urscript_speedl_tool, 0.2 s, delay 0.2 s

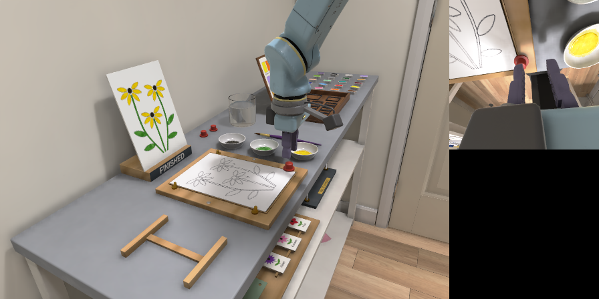R 115 301 600, 0 100 0, 49 0 87, 29. Camera 355, -2 44 90, 100 5 0

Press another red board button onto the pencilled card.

speedl(in_tool([0.103, 0.225, -0.021, 0.00, 0.00, 0.02]), a=5)
rq_move(152)
